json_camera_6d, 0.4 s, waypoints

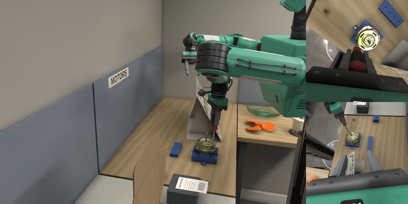R 214 -156 1536, 0 92 -40, -100 -1 -1, 50. L 283 89 1324, -6 95 31, -23 -32 92, 29. Base. Camera 1563, 0 -95 -32
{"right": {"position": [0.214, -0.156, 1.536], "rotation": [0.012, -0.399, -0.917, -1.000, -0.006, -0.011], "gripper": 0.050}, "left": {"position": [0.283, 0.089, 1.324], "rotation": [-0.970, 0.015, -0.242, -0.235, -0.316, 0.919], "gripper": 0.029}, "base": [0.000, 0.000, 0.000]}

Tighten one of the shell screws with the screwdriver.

{"right": {"position": [0.213, -0.156, 1.536], "rotation": [0.012, -0.399, -0.917, -1.000, -0.005, -0.011], "gripper": 0.050}, "left": {"position": [0.283, 0.092, 1.326], "rotation": [-0.746, -0.270, 0.609, 0.665, -0.240, 0.707], "gripper": 0.000}, "base": [0.000, 0.000, 0.000]}
